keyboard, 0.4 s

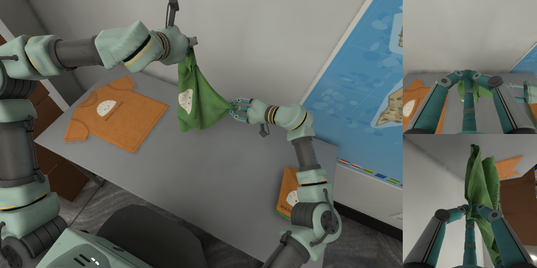R 141 602 502, -65 49 58, -75 -50 -42, 1, tips 0 -8 147, 7 5 148, -8 5 147. L -30 367 536, 37 50 78, 89 -43 -15, 0, tips 0 7 148, 7 -6 148, -6 -6 148. Base. Camera 888, 2 85 53, 100 -3 0

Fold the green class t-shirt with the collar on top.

R> d47 r42 s1 i4 e5 l11 z28 L> d12 w28 z35
